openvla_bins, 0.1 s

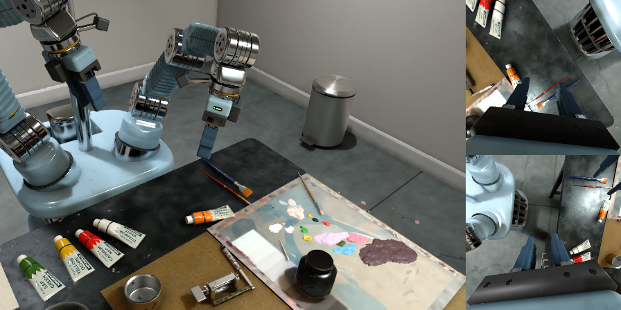R -293 -112 854, 16 71 69, 84 26 -47, 32. L -58 -19 903, -29 86 41, 8 -41 91, 54. Camera 622, 8 -81 -58

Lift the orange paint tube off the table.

128 128 127 135 158 157 87 128 139 121 128 114 124 146
